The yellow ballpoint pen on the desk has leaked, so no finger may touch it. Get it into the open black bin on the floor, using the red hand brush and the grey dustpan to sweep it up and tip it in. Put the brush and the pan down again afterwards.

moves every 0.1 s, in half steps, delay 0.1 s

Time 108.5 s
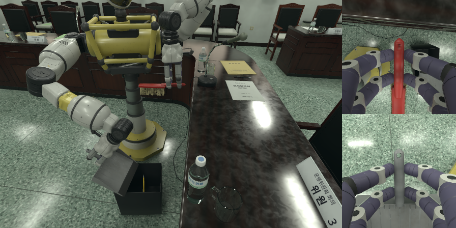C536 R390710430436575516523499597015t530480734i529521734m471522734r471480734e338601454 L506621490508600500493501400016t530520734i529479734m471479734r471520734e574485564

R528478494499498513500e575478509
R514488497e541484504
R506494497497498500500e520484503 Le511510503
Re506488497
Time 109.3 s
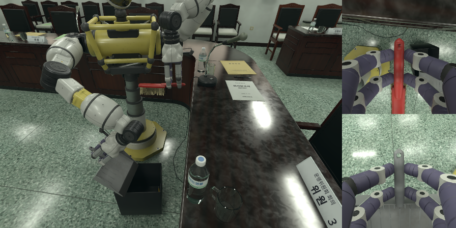C536 R394706428428568515522501598015t530480734i529521734m471522734r471480734e357595456 L506621490508600500493500400016t530520734i529479734m471479734r471520734e575485565

R500498500 L500498500
R500490500500500500500e501494501 L499490501e504496501
R500480500e503484503 L500480500e504484501
R500466500e500472503 L500466500e504472501
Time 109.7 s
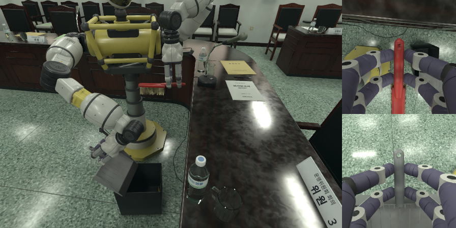C536 R394705428428568516522500598015t530480734i529521734m471522734r471480734e357594456 L506620490508600500493500400016t530520734i529479734m471479734r471520734e575485565

R500456500e494462503 L499456501e506464503
R500446500e493454501 L500446500e506458508
R501446501e493454501 L501446501e506460508
R500454500e496458501 L500452500e506462503
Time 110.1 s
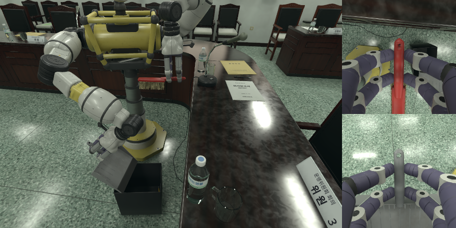C536 R394696428428568516522501598015t530480734i529521734m471522734r471480734e357587456 L506611490508600500493500400016t530520734i529479734m471479734r471520734e575477566

R500456500e497460503 L500454500e504462501
R500456500e499460501 L500456500e504462501
R500458500e499460501 L499458501500500503500e503462500
R500460500e499460501 L499458499e504460499
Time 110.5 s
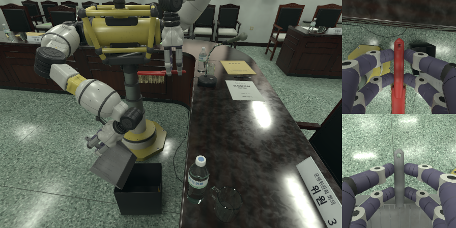C536 R394685428428568516522501598015t530480734i529521734m471522734r471480734e357578457 L506600490508600500493500400016t530520734i529479734m471479734r471520734e576468566

R500456500e499458501 L500454500e504458499
R501454501e497458500 L500454500e504460499
R500454500e497458500 L500456500e504460499
R500456500e497458500 L500456500e503460500
